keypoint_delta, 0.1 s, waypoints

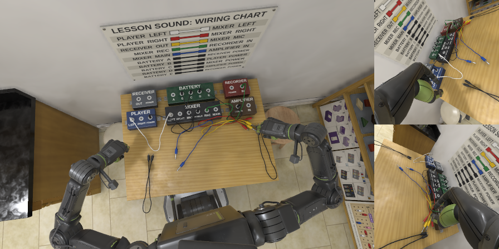R 326 888 147, -2 100 0, -90 -2 44, 5, tips 15 32 124, 16 61 125, 7 44 74, -10 40 66, -22 39 60. L -273 890 65, -1 100 -1, -57 -1 -82, 6, tips 15 -32 124, 15 -62 125, 7 -44 74, -10 -41 66, -21 -39 60. Base. Camera 1965, 0 98 21, 100 0 0

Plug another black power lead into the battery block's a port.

R502502504504500497496499501t501499500i500500500r500500500l500500500 L502500503497501497503501504t500500500i500500500m500500500r500500500l500500500 B484509520
